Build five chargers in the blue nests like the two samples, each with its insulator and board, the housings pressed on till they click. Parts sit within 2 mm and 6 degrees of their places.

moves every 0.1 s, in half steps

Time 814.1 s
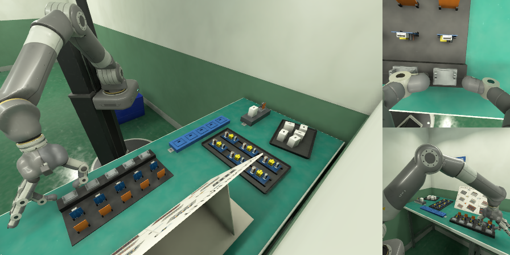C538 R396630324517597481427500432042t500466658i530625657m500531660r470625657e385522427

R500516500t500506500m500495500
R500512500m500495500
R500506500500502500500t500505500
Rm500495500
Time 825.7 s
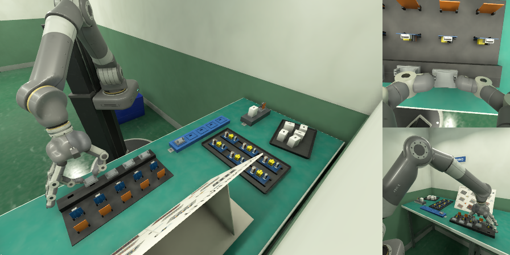C538 R409625336517597482426500432028t500471658i530609669m500523660r470609669e389514437

R517416515i500492505r500492505
R546432535i500492504r500492504
R575454558500500500500
R590476571
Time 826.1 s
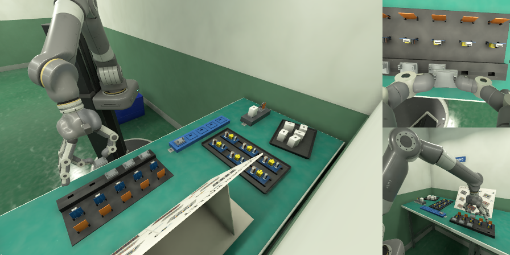C538 R421611346517597481426500433028t500471658i530600673m500523660r470600673e391508447

R594492576500502500500
R597500576
R597500576
R597500576503502500500
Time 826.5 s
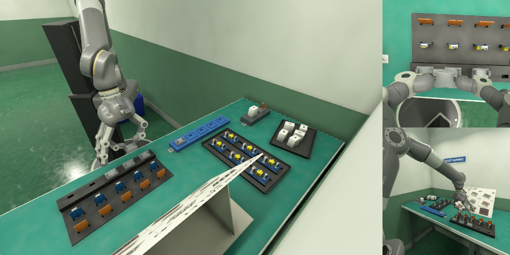C538 R443611363517597481425500434028t500471658i530600673m500523660r470600673e396504459

R596500575
R597500576
R595500578
R597500576500502500500
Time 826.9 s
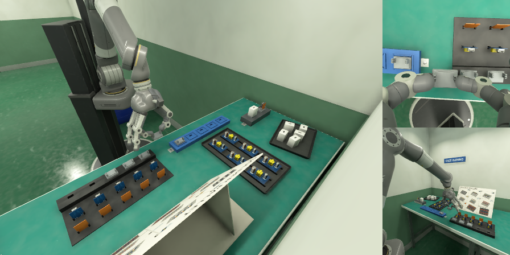C538 R464611380517597481424500434028t500471658i530600673m500523660r470600673e400503465

R598500575e518500516
R597500576
R594502576502500499500
R590514571
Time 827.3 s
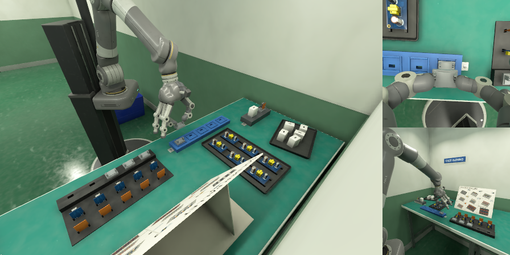C538 R486612397516597481424500435028t500471658i530600673m500523660r470600673e405503469

R578528563500502497500
R555546543
R530556525
R512554508
